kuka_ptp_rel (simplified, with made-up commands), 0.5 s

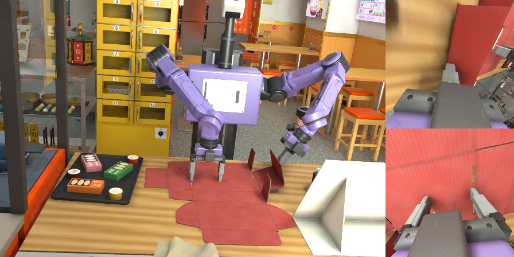R joints 123 11 39 89 -30 -64 63, 528 -87 15, 0 0 -100, 4 -100 0, 94. L joints 142 44 21 110 -11 -50 25, 477 191 61, 2 -51 -86, 3 -86 51, 0. Torso joints 623. Base. Camera 1853 -228 650, -95 6 -32, 3 100 8

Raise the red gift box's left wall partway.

R: PTP_REL {A1 -0.02, A2 -0.16, A3 0.04, A4 -0.11, A5 0.07, A6 -0.10, A7 0.09}
R: GRIP(93.6)
L: PTP_REL {A1 2.72, A2 -11.34, A3 2.74, A4 -0.79, A5 2.22, A6 -1.43, A7 8.43}
